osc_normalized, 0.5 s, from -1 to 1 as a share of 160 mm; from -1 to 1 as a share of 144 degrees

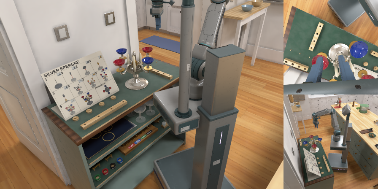R 422 61 414, 0 0 -100, -81 58 0, 32. Base. Camera -857 610 839, 79 -25 -55, -34 -94 -7

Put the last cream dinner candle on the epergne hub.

done
